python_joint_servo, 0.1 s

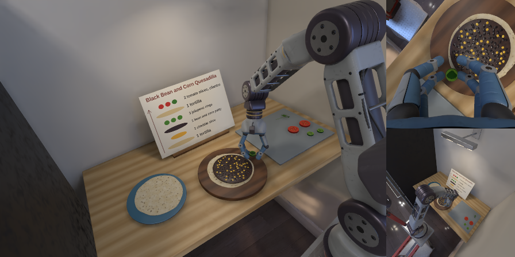R joints 13 22 114 14 61 -60, 713 -44 77, -21 27 -94, 79 62 0, 23, tips 18 -20 147, 18 20 146, -18 20 146, -18 -20 147. Torso joints 375. Camera 261 474 698, 71 -42 -57, -58 -80 -14
arm.servo_j([0.231, 0.379, 1.991, 0.242, 1.062, -1.047])
arm.gripper.move(0.023)
arm.move_thumb(0.018, -0.020, 0.147)
arm.move_index(0.018, 0.020, 0.146)
arm.move_middle(-0.018, 0.020, 0.146)
arm.move_ring(-0.018, -0.020, 0.147)
torso.move(0.375)

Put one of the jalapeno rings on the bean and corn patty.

arm.servo_j([0.143, 0.431, 1.912, 0.274, 1.070, -0.974])
arm.move_middle(-0.018, 0.018, 0.146)
arm.move_ring(-0.018, -0.018, 0.146)
